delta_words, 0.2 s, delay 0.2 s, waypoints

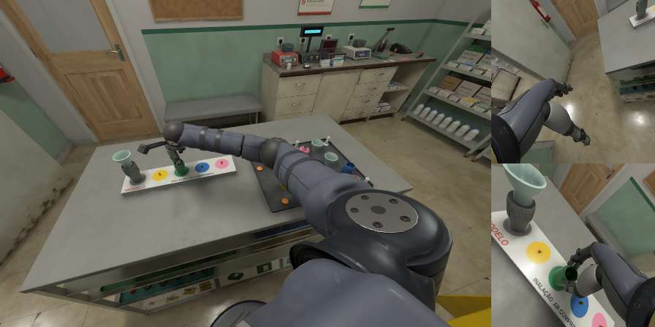R -285 503 521, 1 100 1, -58 0 82, 31, tips 16 21 125, 24 67 126, 6 69 125, -10 43 56, -22 42 51. L -578 296 -183, 0 100 0, 65 0 -76, 96, tips 15 12 123, 21 -106 124, 4 -106 125, -13 -107 122, -28 -104 102. Base. Head -41 45. Camera 591, 0 70 71, 100 0 0

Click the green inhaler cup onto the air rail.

R right 0 tipaway 0 close 14t501512498i499494499m500494498r500499500l500500500 L right 0 B500500500 E501500
